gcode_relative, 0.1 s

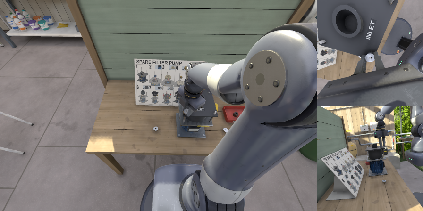R 383 43 254, -1 1 -100, -80 -60 0, 25. Base. Camera 13 157 799, 59 2 -81, 4 -100 0

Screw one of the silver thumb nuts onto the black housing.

G91 G1 X0.0 Y0.0 Z0.0 A-0.3 B-0.1 C-12.2 S0.0
